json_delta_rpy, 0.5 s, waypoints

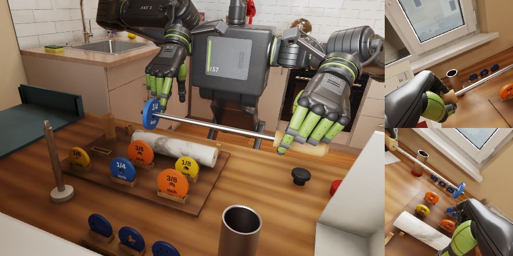R 529 -13 153, 3 5 -100, 100 0 3, 71, tips 15 -12 123, 15 106 124, 6 43 75, -10 40 66, -22 39 60. L 638 247 166, 25 -32 -91, -97 -1 -26, 3, tips 15 -34 123, 16 -58 125, 7 -45 63, -10 -44 56, -22 -41 51. Camera 1047 240 378, -84 -32 -44, -38 93 4

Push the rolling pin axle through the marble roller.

{"right": {"position": {"x": -2.4, "y": -1.4, "z": -7.5}, "rotation": {"roll": 1.4, "pitch": 1.1, "yaw": 0.0}, "thumb": {"thumb_x": 0.1, "thumb_y": -0.2, "thumb_z": -0.2}, "index": {"index_x": 0.5, "index_y": -0.1, "index_z": -0.4}, "middle": {"middle_x": 0.0, "middle_y": 0.0, "middle_z": 3.0}, "ring": {"ring_x": 0.0, "ring_y": -0.1, "ring_z": 0.0}, "little": {"little_x": 0.2, "little_y": 0.0, "little_z": 0.1}}, "left": {"position": {"x": -0.4, "y": 0.2, "z": 0.9}, "rotation": {"roll": -0.2, "pitch": 0.0, "yaw": 0.0}, "grip": 0.00, "thumb": {"thumb_x": 1.1, "thumb_y": -13.3, "thumb_z": -4.7}, "index": {"index_x": 1.5, "index_y": 10.5, "index_z": -3.4}, "middle": {"middle_x": -0.1, "middle_y": 0.3, "middle_z": -0.1}, "ring": {"ring_x": -0.1, "ring_y": 0.0, "ring_z": 0.2}, "little": {"little_x": 0.6, "little_y": 0.4, "little_z": 0.3}}}
